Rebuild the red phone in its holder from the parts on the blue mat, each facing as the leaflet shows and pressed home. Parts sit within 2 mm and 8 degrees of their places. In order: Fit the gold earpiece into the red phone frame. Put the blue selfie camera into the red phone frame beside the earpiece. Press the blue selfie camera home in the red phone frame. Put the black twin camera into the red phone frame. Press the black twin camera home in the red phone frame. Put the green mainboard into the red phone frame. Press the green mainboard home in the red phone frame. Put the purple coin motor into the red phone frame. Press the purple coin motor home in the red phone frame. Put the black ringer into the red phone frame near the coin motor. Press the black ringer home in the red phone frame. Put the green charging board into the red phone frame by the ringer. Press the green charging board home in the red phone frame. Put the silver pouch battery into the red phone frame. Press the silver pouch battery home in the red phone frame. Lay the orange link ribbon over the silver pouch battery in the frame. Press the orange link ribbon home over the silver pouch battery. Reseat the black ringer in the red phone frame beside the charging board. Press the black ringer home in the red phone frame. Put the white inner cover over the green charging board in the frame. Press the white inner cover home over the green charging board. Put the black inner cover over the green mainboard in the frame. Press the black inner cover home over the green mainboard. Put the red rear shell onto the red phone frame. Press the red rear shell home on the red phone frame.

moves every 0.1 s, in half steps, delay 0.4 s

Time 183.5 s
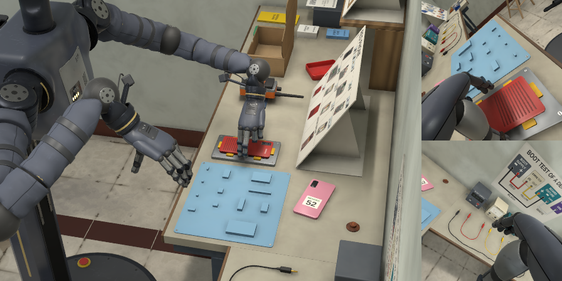C537 R463741542500600500597500477096t515488623i521606624m504606625r487607622l472604602e388727495 L513823672499600500523500597096t515512623i524394624m506393625r490460566l479461559e455768733

L523420494e526468498
L522422496
L518430496
L514444496
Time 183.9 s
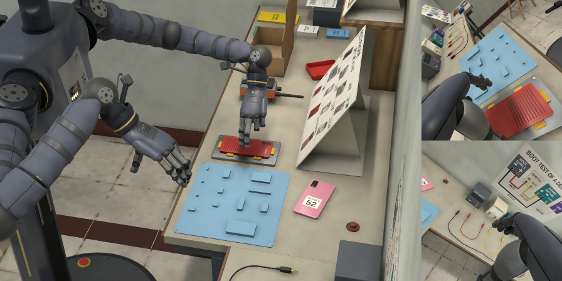C537 R462741542500600500597500477096t515488623i521606624m504606625r487607622l472604602e388727495 L516810671500600500523500597096t515512623i524394624m506393625r490460566l479461559e458764734

L508460498
L503476499
L500490500
hold
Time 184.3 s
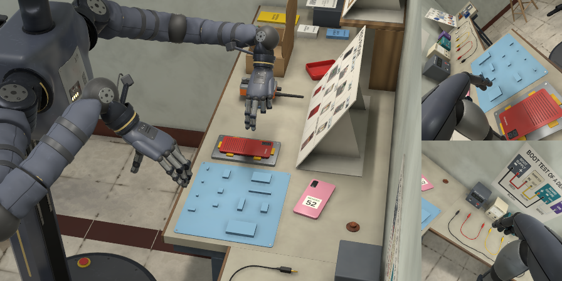C537 R462741542500600500597500477096t515488623i521606624m504606625r487607622l472604602e388727495 L520795670500600500523500597096t515512623i524394624m506393625r490460566l479461559e463758733

hold
hold
hold
L500500500
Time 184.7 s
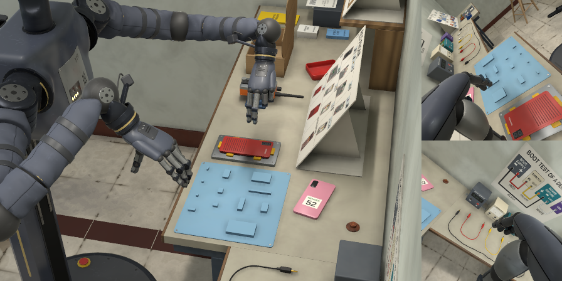C537 R462741542500600500597500477096t515488623i521606624m504606625r487607622l472604602e388727495 L520791670500600500523500597096t515512623i524394624m506393625r490460566l479461559e463757733

hold
hold
hold
hold
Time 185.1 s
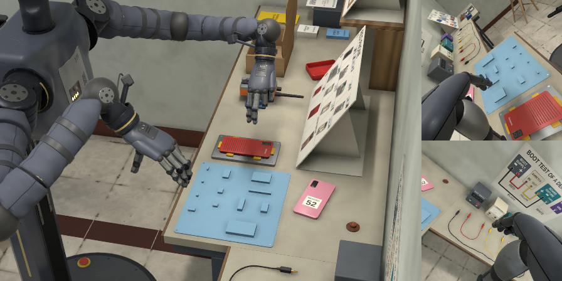C537 R463741542500600500597500477096t515488623i521606624m504606625r487607622l472604602e388727495 L520792670500600500523500597096t515512623i524394624m506393625r490460566l479461559e463757733

hold
hold
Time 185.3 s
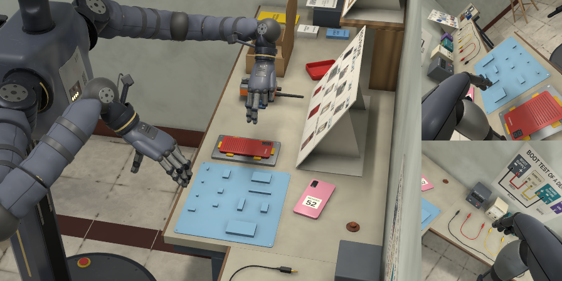C537 R462741542500600500597500477096t515488623i521606624m504606625r487607622l472604602e388727495 L520791670500600500523500597096t515512623i524394624m506393625r490460566l479461559e464757733

hold
hold
hold
hold
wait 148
done
